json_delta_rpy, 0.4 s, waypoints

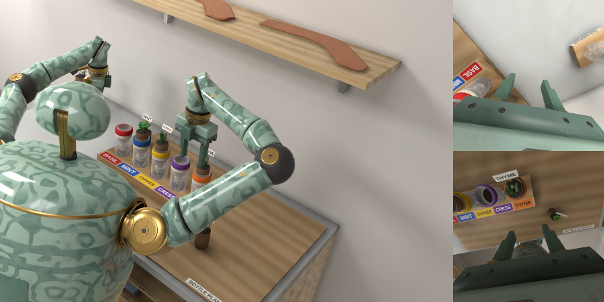R 402 -192 248, 0 0 -100, -23 -97 0, 55. L 646 305 153, 0 0 -100, 87 49 0, 54. Base. Camera -562 -595 929, 81 26 -52, 39 -91 15

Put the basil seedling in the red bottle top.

{"right": {"position": {"x": 0.2, "y": 0.0, "z": 0.0}}, "left": {"position": {"x": 11.6, "y": -0.8, "z": -2.1}, "rotation": {"roll": 0.3, "pitch": -0.5, "yaw": 14.2}}}
